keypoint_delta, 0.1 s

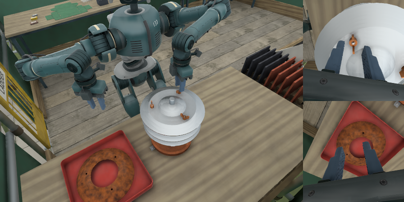R -248 513 464, 1 100 0, 98 -1 -19, 33. L 89 530 575, 0 100 -1, 33 -1 -94, 32. Base. Camera 829, -5 73 68, 100 7 0

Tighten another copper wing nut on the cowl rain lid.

R500500500502500478500500523 L500516500499499499502499500 B500500500
